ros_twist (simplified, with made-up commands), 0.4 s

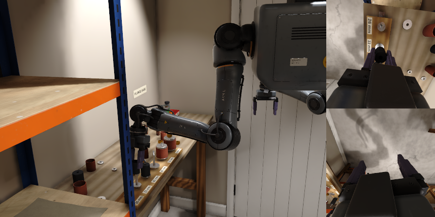R 535 8 180, 0 0 -100, 0 -100 0, 94. L -11 605 124, -23 8 -97, 32 95 0, 32. Base. Camera -1079 329 668, 95 14 -27, 13 -99 -4

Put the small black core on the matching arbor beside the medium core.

right_twist: {linear: {x: 0.000, y: 0.000, z: 0.000}, angular: {x: 0.00, y: 0.00, z: 0.00}}
right_gripper: {position: 0.094}
left_twist: {linear: {x: 0.001, y: 0.000, z: -0.116}, angular: {x: 0.00, y: 0.00, z: 0.00}}
left_gripper: {position: 0.022}
cmd_vel: {linear: {x: 0.000, y: 0.000}, angular: {z: 0.000}}
